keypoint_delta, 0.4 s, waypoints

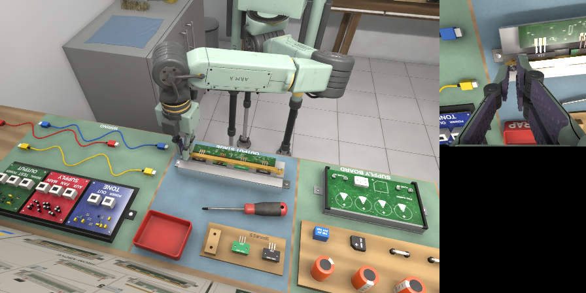R -97 546 466, 0 100 0, 93 0 -35, 8. Camera 622, -1 75 66, 100 1 0

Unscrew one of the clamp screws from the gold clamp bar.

R507499501508500479489500520
